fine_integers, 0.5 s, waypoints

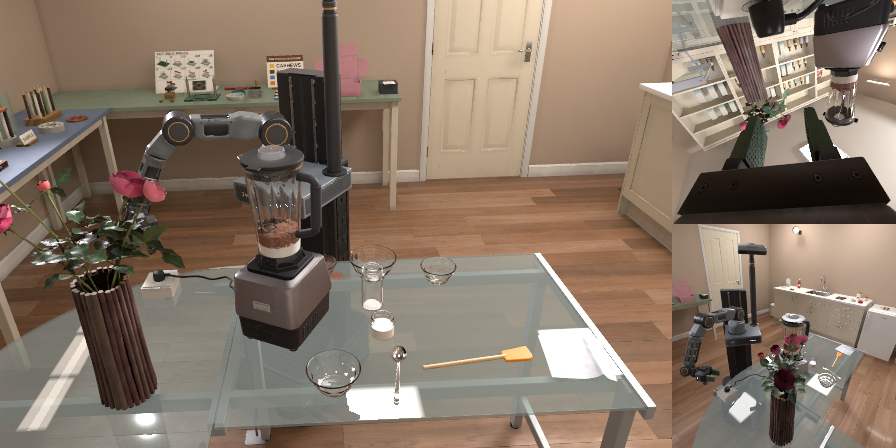R 523 -162 153, 46 89 -5, -89 46 -1, 47. Base. Camera 1434 1140 927, -75 -49 -45, -53 85 -3
52265,-16193,15334,-8860,14335,8273,4673,0,0,0

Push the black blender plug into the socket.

done
